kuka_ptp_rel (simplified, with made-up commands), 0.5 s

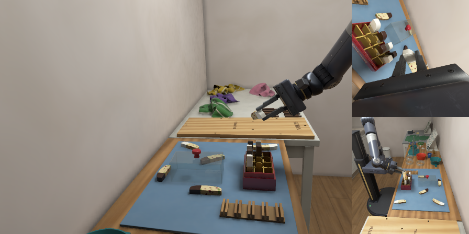R joints 63 35 100 75 63 -26, 425 -304 207, 84 24 -49, 52 -8 85, 26. Torso joints 505. Base. Camera 360 604 463, 37 -89 -27, -93 -36 -8

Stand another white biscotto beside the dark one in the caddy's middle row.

PTP_REL {A1 -2.54, A2 -5.67, A3 14.96, A4 18.72, A5 0.90, A6 28.04}
GRIP(23.9)
